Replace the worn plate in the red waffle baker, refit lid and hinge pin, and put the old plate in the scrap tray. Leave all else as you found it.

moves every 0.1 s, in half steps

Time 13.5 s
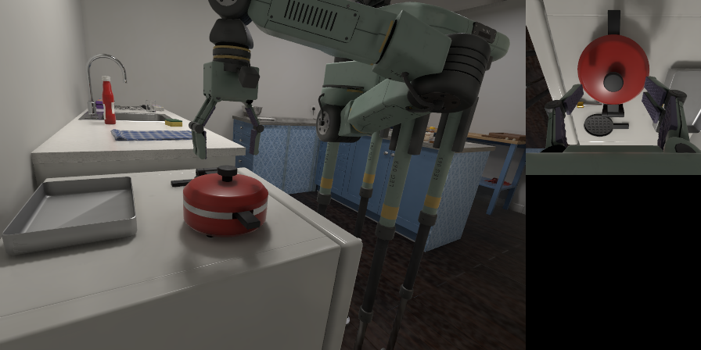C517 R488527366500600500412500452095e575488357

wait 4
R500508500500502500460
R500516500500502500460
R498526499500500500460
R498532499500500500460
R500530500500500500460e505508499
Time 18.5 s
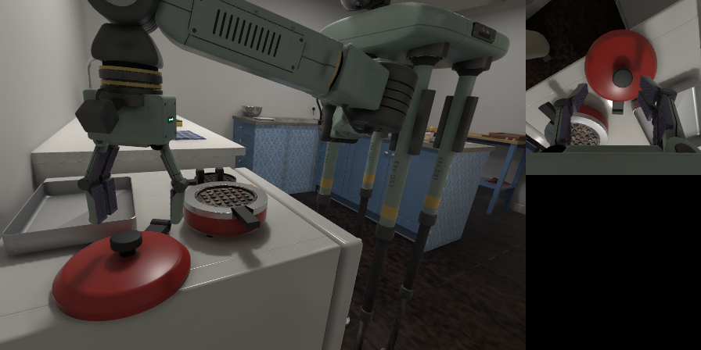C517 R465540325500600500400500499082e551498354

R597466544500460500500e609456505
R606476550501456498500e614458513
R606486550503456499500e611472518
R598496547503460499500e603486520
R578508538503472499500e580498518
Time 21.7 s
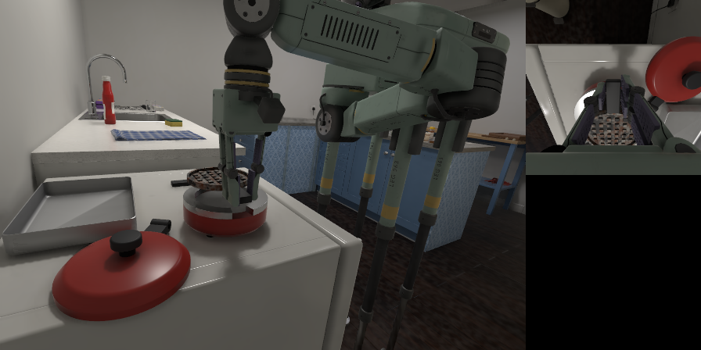C517 R495537342501600500412501453024e584491358

R413488506e417488487
R394494506e400494489
R386500506e392496493
R384504507e393504499
R385508508501502503500e392508505
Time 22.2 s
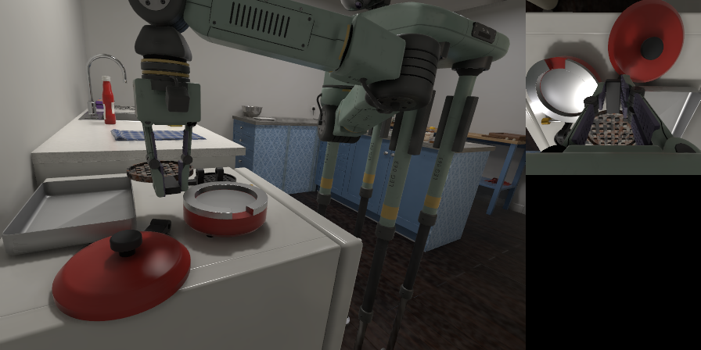C517 R466536344501600501412502453024e556490356

R387512509e392510512
R388514507e390512520
R388518507e392516528
R391524507e392520535
R411528505
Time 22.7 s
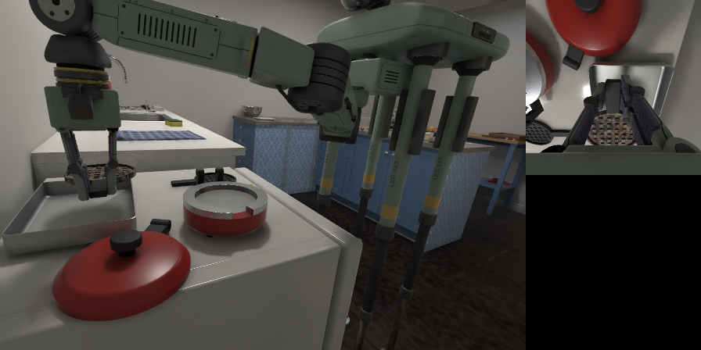C517 R439541346501600501412502453024e525493362

R437528504
R467528501
R488524500
R499514497
hold
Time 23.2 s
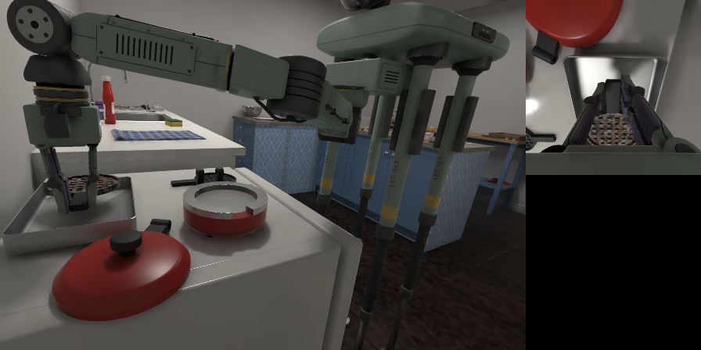C517 R430547346501600500412501453024e517498366

R500498500
hold
R500500500
R500510500
R500522500
R500532500
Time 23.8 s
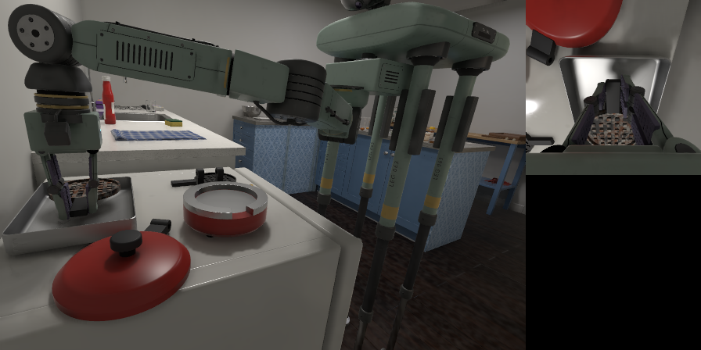C517 R430551346501600500412501453024e517499365

R502536501e509512493
R503532499
R501524498
R500514500
hold
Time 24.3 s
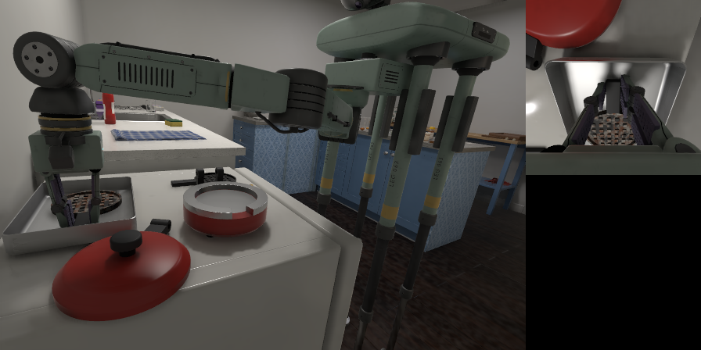C517 R430557346500600501412501453024e518502364

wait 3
R500500500
hold
hold
R500500500498500499540
R502500501498500499540
R500498500500500500540
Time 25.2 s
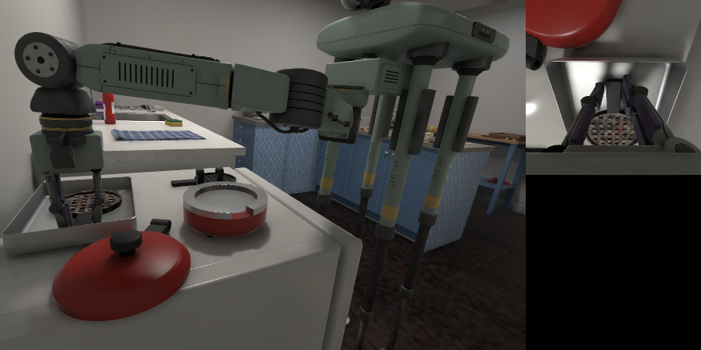C517 R430557347501600500412501453034e518502364

R500496500500500500540
R500488500500500500540
R501478503500502500535
R506464518500508500500
R511454537500516500500
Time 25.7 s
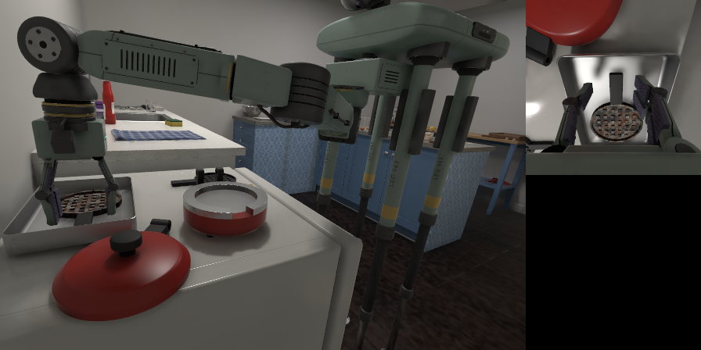C517 R431551349500600500410500457070e519500364

R516460554500532500500e525472494
R520470568500546500500
R523480570500552500500
R522484572500554500500
R521488569501556498500e516490496
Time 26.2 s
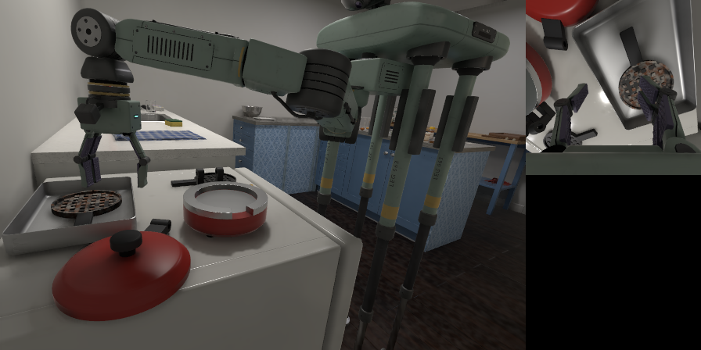C517 R436544367500600499400500500082e525495362

R520490571501556498500
R522494572501554498500
R522496572501554498500
R520498571502554501500e504500498
R520498571502554501500e503500499
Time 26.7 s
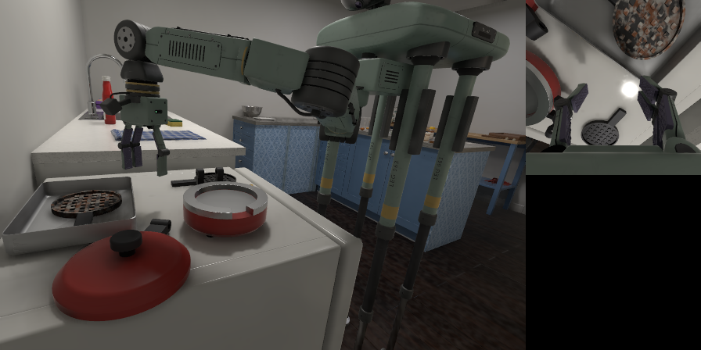C517 R442543387499600499414500551082e528495361

R521500569501552498500e497504501
R523504570501552498500e492506502
R521506573500552500500e493508500
R521510573502550501500e486510503
R519518565503538499500e486512503
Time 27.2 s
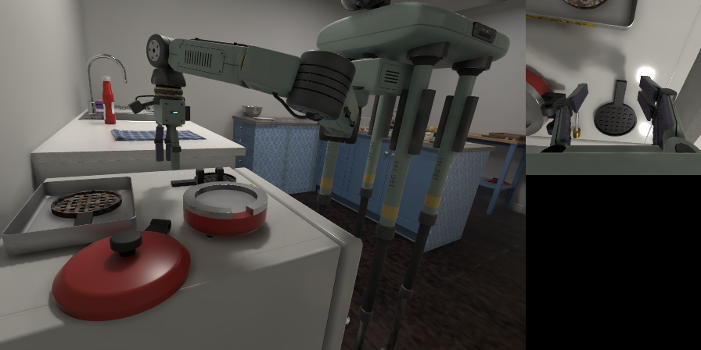C517 R448544405499600499444500583082e526496361

R516524551501522498500
R510528530
R504526509
R500518500
hold
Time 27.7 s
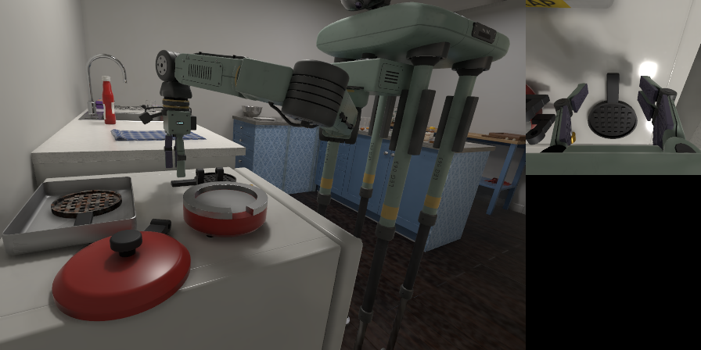C517 R450550412500600500452500588082e524499361

hold
R500498500
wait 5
R500508500500502500460
R500516500500502500460
R500526500500502500460
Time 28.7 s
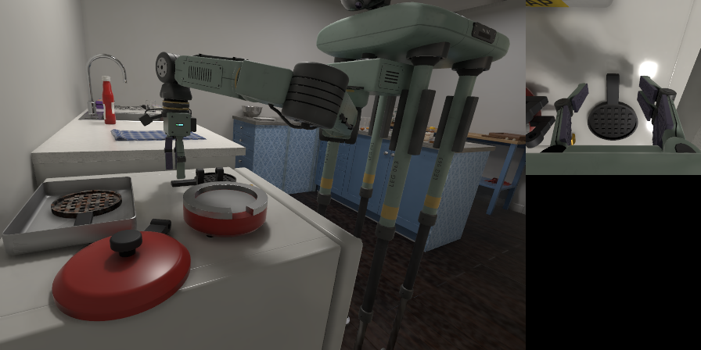C517 R450552412500600500453500588078e524500361

R500532500500502500460e502512497
R500530500500500500460e502512497
R500520500500500500460e501506498
R500510500500500500460
R500502500500500500460
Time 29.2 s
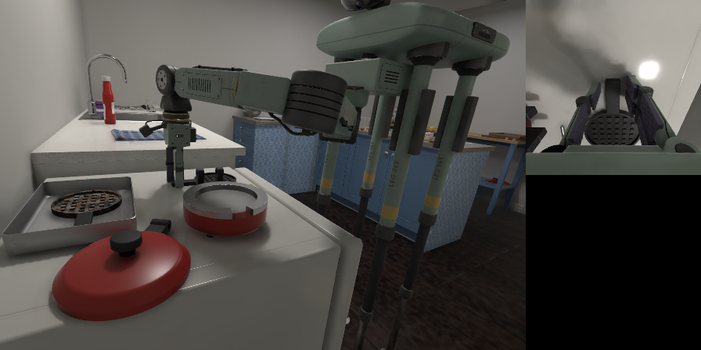C517 R450558412500600500453500588041e524503361

R500500500500500500464
hold
hold
hold
R500488500
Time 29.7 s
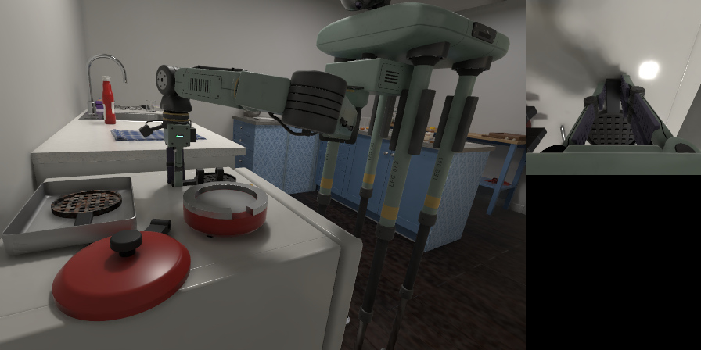C517 R450558412500600500453500588024e524503361

R501470498500498500500
R508444491501492498500
R514424480501482498500e523462497
R528418461501466498500e542454493
R543426444501452498500e561458488
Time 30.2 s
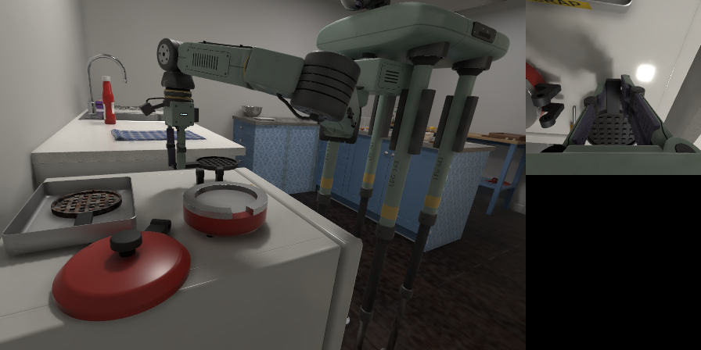C517 R453543407499600500441500581024e530495360

R551442430501446498500e575468484
R555456424501444498500e581474486
R560468420501444498500e584480488
R561478418499446497500e585486491
R562486416501444498500e586490493
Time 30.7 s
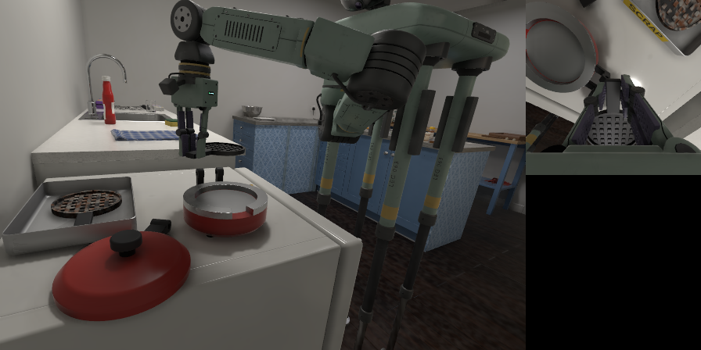C517 R469531386499600500408499540024e552489356

R561492418501444498500e581494497
R562498416501444498500e581496502
R563502414501444498500e579498505
R562506416500446500500e570500507
R562510416498446499500e568504508
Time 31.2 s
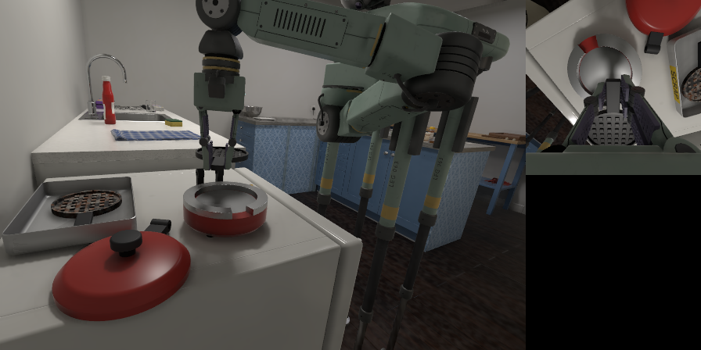C517 R486531363499600500401499488024e574488357

R562516416501448498500e562506509
R558520418501454498500e555510510
R548526431500468500500e543516507
R538530448500482500500e533520503
R520532475e519518500
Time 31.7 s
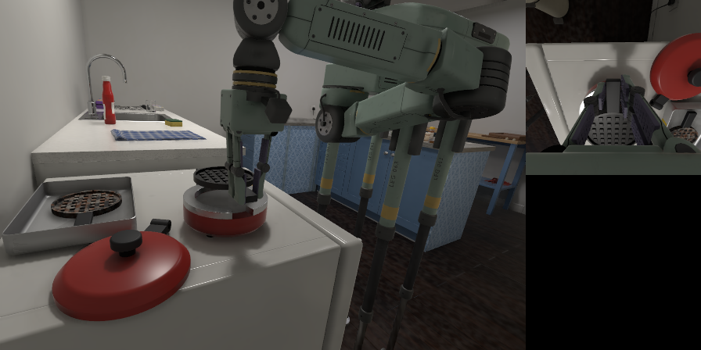C517 R500538343500600500412500453024e588491359

R505528491e508514498
R500516500
hold
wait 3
R499498502502500501500
hold
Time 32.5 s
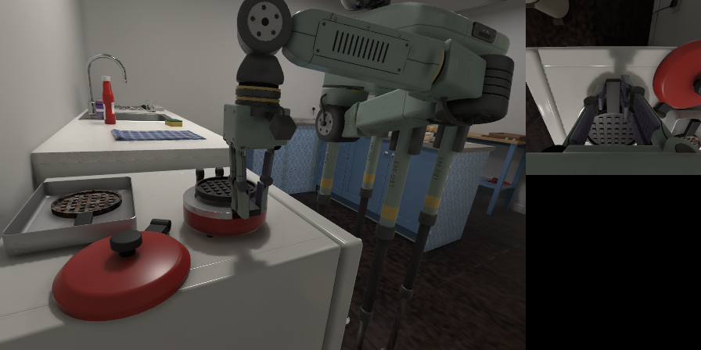C517 R501542342500600500412500453024e589493359

R500500500
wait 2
R500498500
hold
R500504500
R500512500
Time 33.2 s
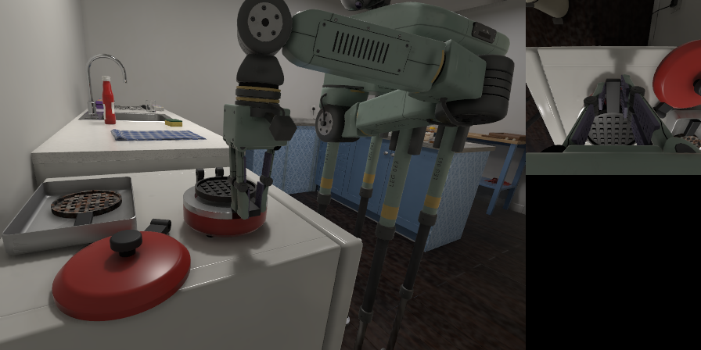C517 R501542342500600500412500453024e589494359

R500518500
R500518500
R499516502
R500514500
R500508500
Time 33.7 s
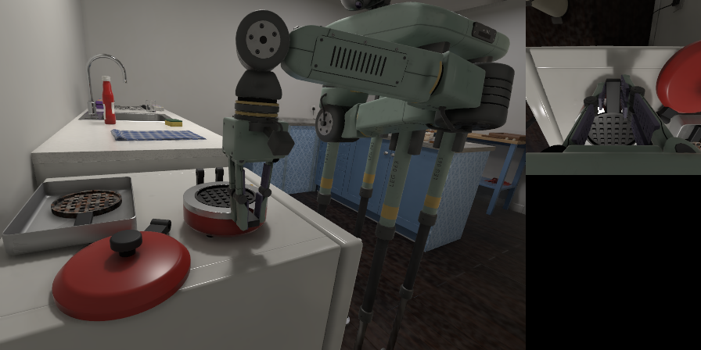C517 R501547342500600500412500453024e589496358

hold
hold
R500502500500500500540
R500500500500500500540
R500500500500500500540
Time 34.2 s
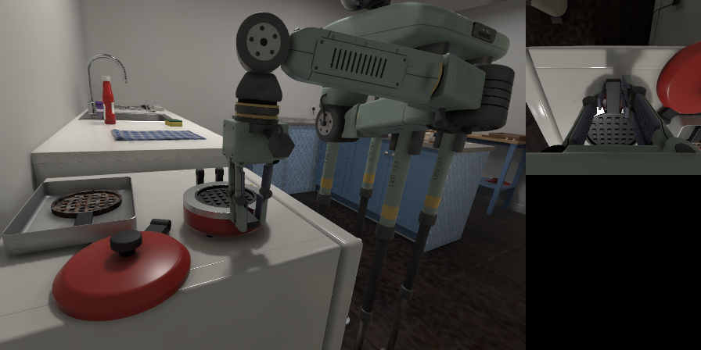C517 R501547342500600500412500453030e589497358

R500496500500500500540
R500488500500500500540
R498478499500502500540e498484503
R485468493500504500540e486480501
R467462485500508500500e464480494
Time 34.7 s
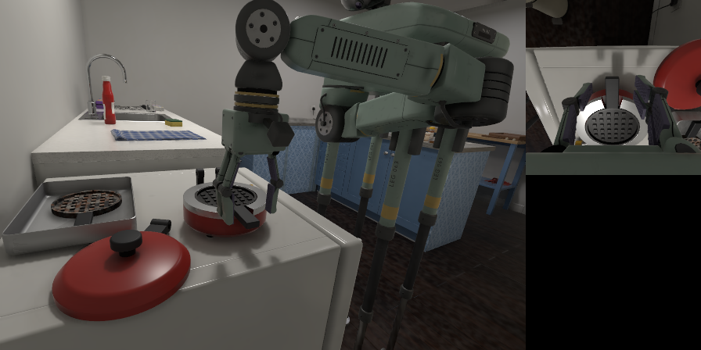C517 R500543342500600500411500454072e588494358

R442464472500520500500e436486487
R419468460500534500500e410492483
R402476453498540499500e392496486
R394482450497542501500e380500491
R398492452497542501500e384504498
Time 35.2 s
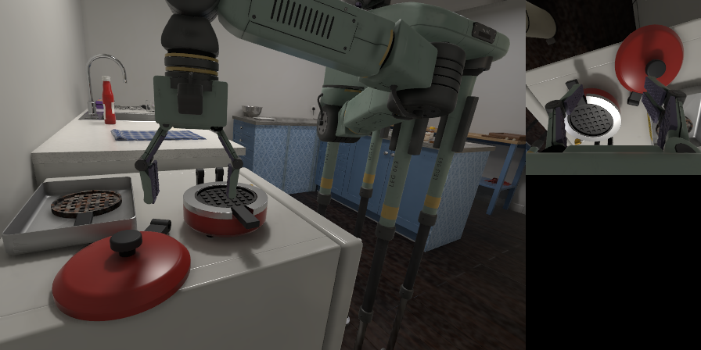C517 R477535331500600500402500482095e563492355

R409502457497538501500e395506504
R427514466497526501500e419512507
R452524476497514501500e448514506
R476530486
R492528493499502502500
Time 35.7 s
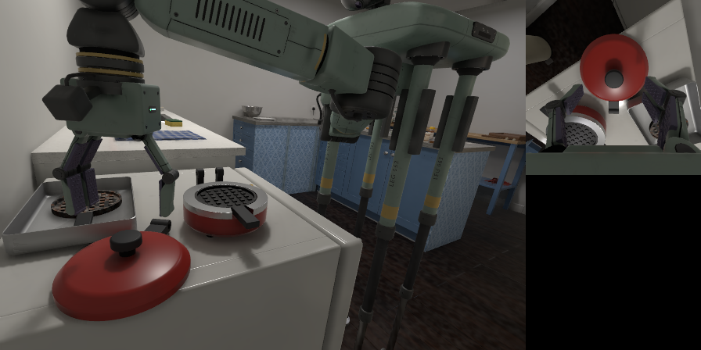C517 R461539323501600500400501503094e543495356

R498516499
hold
hold
hold
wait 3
R500508500500500500460
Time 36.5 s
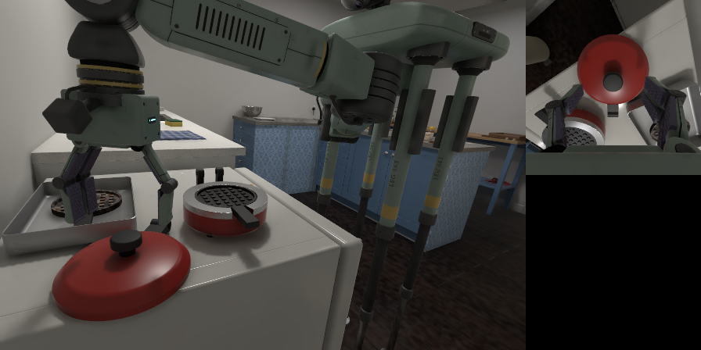C517 R461541323500600500400500504095e543496356

R500516500500500500460
R501528498500500500460
R501532498500500500460
R500528500500500500460
R500520500500500500460
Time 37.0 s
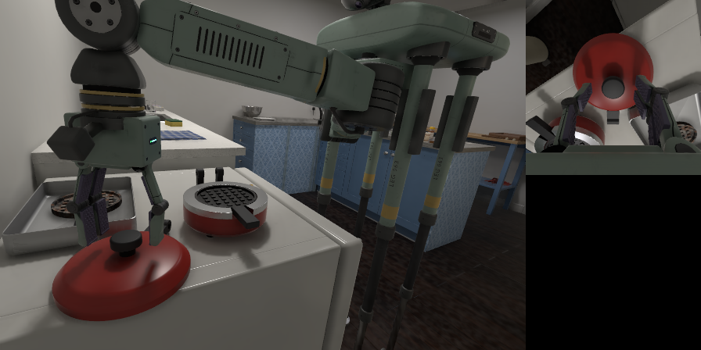C517 R461547323500600500400500504065e544500355

R500510500500500500460
R500504500500500500460
R500500500500500500460
R500500500500500500462
R500498500
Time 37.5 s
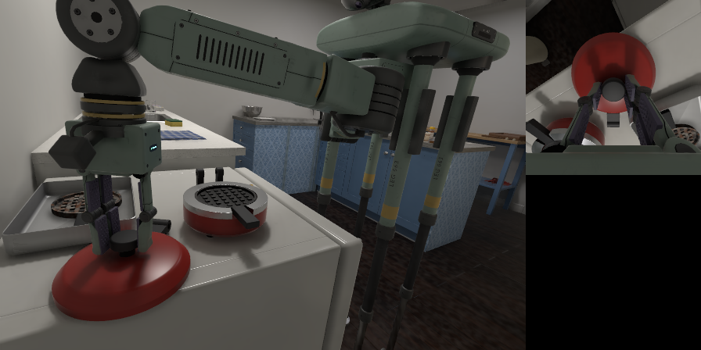C517 R461549323500600500400500504037e544501354

R500488500
R500474500e495480504
R501452503e496470507
R503438507500498500500e499468509
R516430524500490500500e517466506
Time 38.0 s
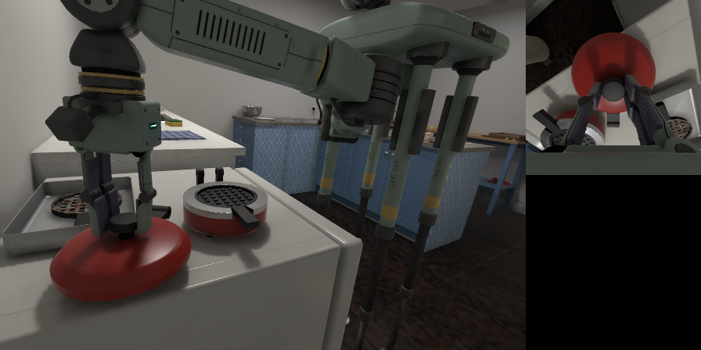C517 R461541323500600500400500503036e544496356

R530430546500482500500e540464503
R546436572500474500500e562464502
R558446589502466501500e575464503
R563458596503462499500e578466507
R564466599501462498500e574470509
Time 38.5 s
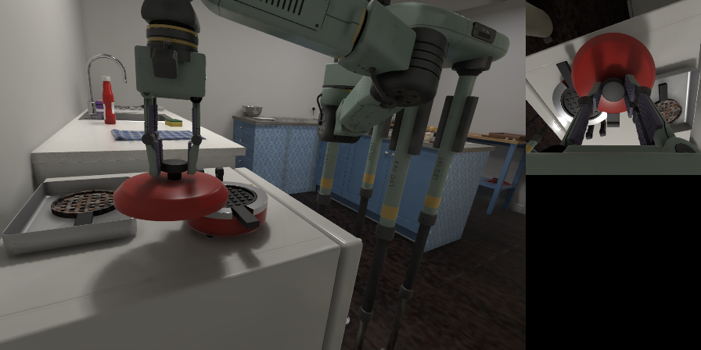C517 R473526343499600499403499477036e561486357

R564476599501464498500e569470513
R561486593503468499500e563476515
R550500577503476499500e549488511
R534510553503486499500e534496506
R517520529e518504501
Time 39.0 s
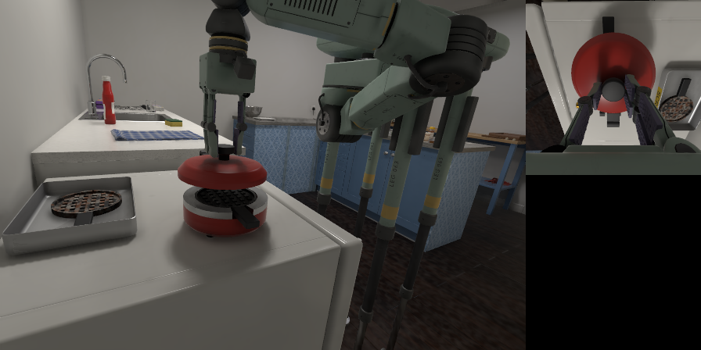C517 R488524365500600499412500453036e576481360

R505522510e508510498
R502512501
hold
hold
hold
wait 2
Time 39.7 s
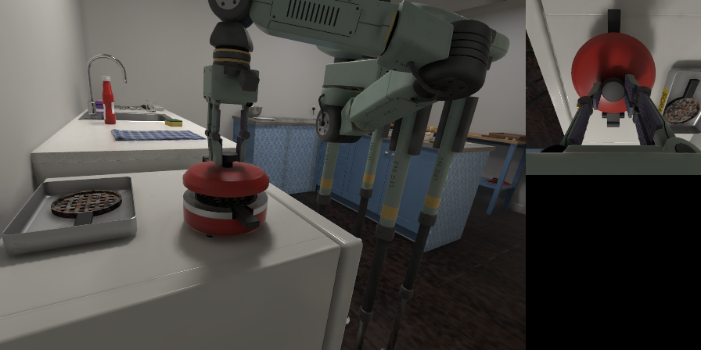C517 R488528366500600500412500453036e577483359

R500506500
R500514500
R500520500
R500520500
R500520500
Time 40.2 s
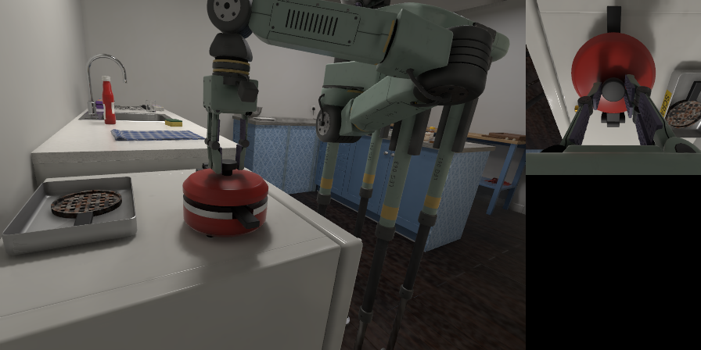C517 R488532366500600500412500453036e577485358

R500516500
R502508501
hold
hold
hold
R500502500500500500540
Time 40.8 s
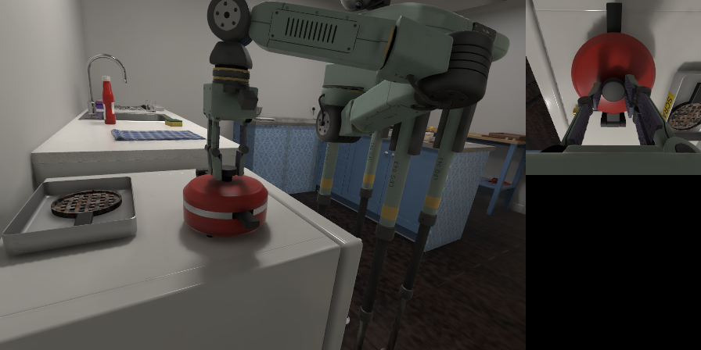C517 R488535366500600500412500453036e578487358

R500500500500500500540
R500500500500500500540
R500498500500500500537
R500488500e500488504
R501478503e499482506
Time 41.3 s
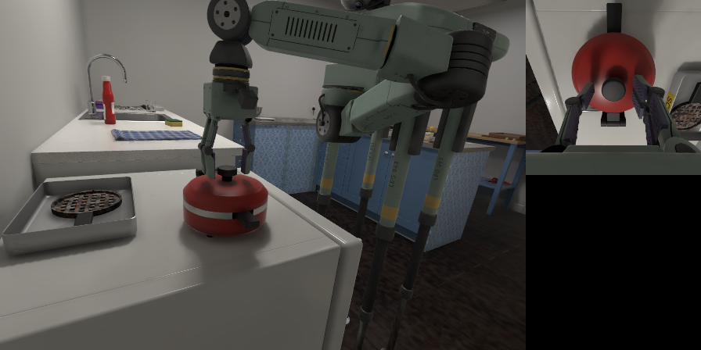C517 R488534366500600500412500453066e578486358

R504466509500494500500e500480507
R506460518498488499500e503472511
R510468534498472499500e505466515
R513486548497458498500e504480509
R516498551497450498500e501496503
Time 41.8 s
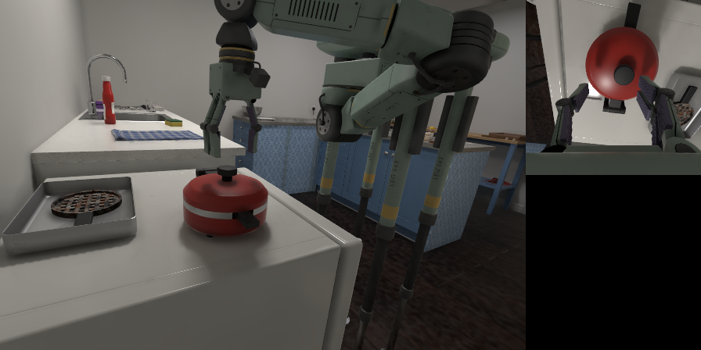C517 R491526373501600498423500436079e578479361

R516506551499448497500e500492504
R516510551499448497500e496500500
R515512549498448496500e494500499
R513518548500448496500e493496500
R514520550500446496500e490502497
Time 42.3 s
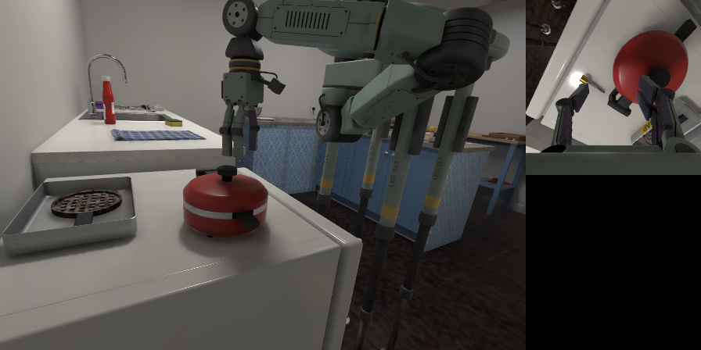C517 R495529387505600498463500407079e577478361

R516520547500448496500e490510494
R514522546500448496500e487516490
R513524545500448496500e490502497
R513528545500446496500e489506496
R512530542502448497500e489516491
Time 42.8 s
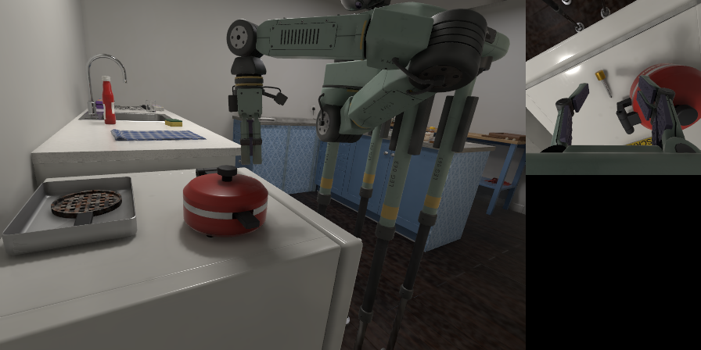C517 R499536399509600500511499401079e574480360

R513536540502450497500e489526487
R512546535502456497500e489536484
R509552528501468498500e491528488
R504544516501482498500
R501528505500494500500
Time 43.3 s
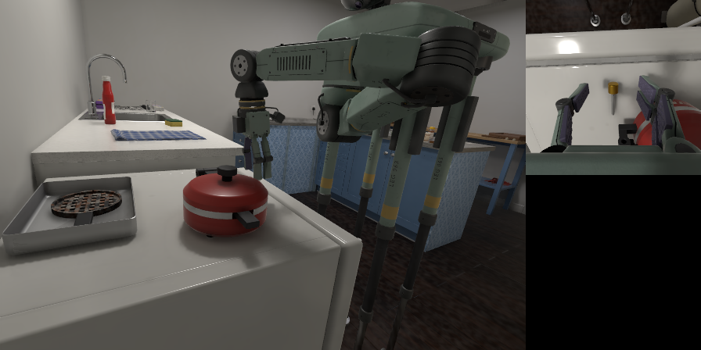C517 R501547408511599505544500410079e571486357

R500516500
hold
R500500500
hold
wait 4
R500508500500500500460
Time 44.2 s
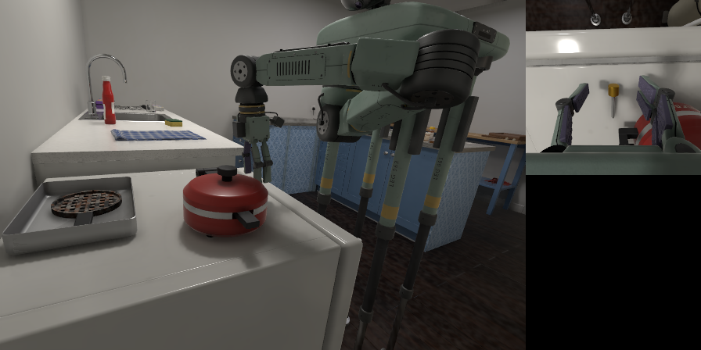C517 R501549408511599505544500410079e571487357

R500516500502500501460
R500526500502502501460
R501532498
R500528500
R500520500
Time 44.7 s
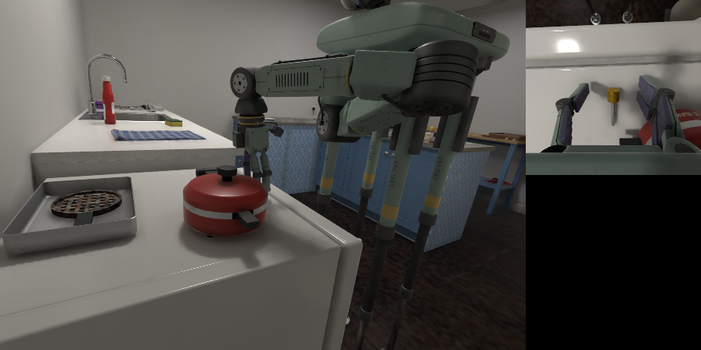C517 R501556408510599506544501410078e571491356

R500510500
R500504500500500500460
R500500500500500500460
R500500500500500500460
R500500500500500500466
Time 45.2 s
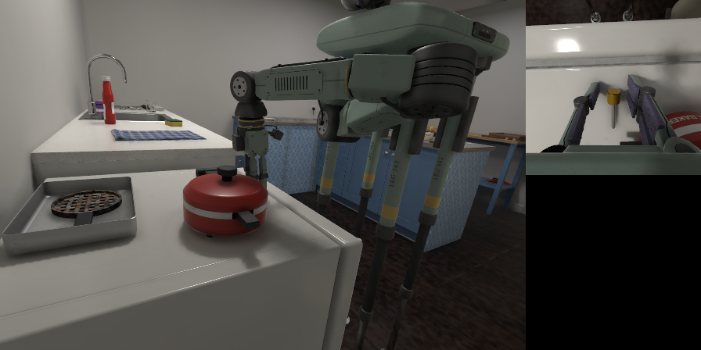C517 R501557408510599506544501410041e571491355

hold
hold
hold
hold
R500492500
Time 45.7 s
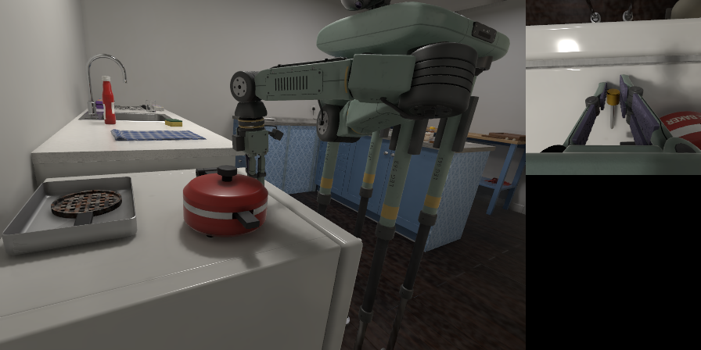C517 R501557408510599506544501410020e571491355

R500482500499500502493
R507468497497498505504
R513456494495496509500e538474514
R513450489493494512500
R512452488494494513500
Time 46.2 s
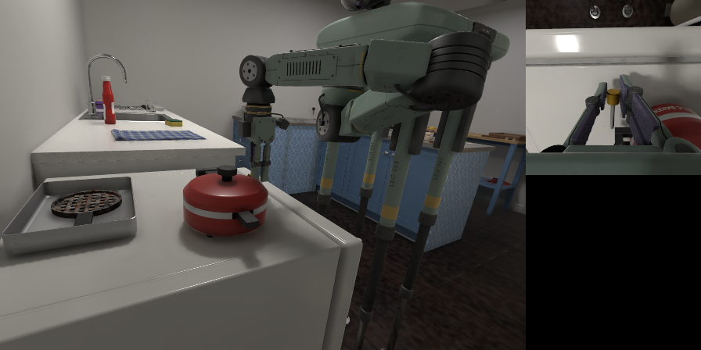C517 R503548406504600502546500411020e578487358

R504468489498496508500
R496484491499498502500
R494494494
R497500498
hold
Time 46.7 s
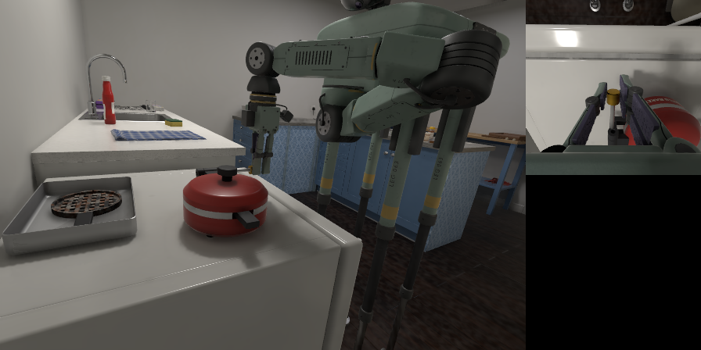C517 R503544404500600500548500412020e581486359

hold
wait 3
R497498498500496500500
R493498496499494502500
R491500495
R489500496500498500500
